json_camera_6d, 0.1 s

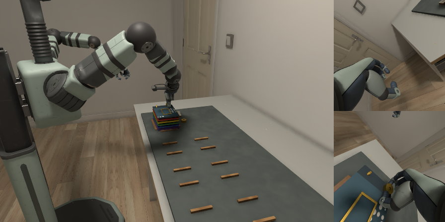R 7 -27 1061, 2 92 39, -10 -39 92, 10, tips 14 23 90, 14 55 92, 5 37 53, -9 35 48. L -275 -197 1336, 2 92 39, -89 20 -42, 15, tips 14 -20 91, 14 -59 92, 5 -36 62, -8 -34 55. Base. Camera 469, -2 -92 -39
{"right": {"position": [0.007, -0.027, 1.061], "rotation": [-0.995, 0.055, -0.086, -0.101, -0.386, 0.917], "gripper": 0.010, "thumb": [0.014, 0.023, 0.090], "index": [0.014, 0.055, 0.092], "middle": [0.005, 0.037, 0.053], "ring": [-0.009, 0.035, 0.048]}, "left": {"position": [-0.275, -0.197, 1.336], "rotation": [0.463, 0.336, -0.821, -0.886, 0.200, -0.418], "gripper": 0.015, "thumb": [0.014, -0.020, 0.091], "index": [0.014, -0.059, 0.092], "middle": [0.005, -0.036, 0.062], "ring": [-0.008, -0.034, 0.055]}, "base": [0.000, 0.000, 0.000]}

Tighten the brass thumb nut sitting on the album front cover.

{"right": {"position": [0.008, -0.026, 1.061], "rotation": [-0.912, -0.150, 0.382, 0.410, -0.368, 0.834], "gripper": 0.000, "thumb": [0.015, 0.028, 0.089], "index": [0.015, 0.048, 0.089], "middle": [0.005, 0.037, 0.053], "ring": [-0.009, 0.036, 0.047]}, "left": {"position": [-0.275, -0.197, 1.336], "rotation": [0.463, 0.336, -0.820, -0.886, 0.200, -0.418], "gripper": 0.015, "thumb": [0.014, -0.020, 0.091], "index": [0.014, -0.059, 0.092], "middle": [0.005, -0.036, 0.062], "ring": [-0.008, -0.034, 0.055]}, "base": [0.000, 0.000, 0.000]}
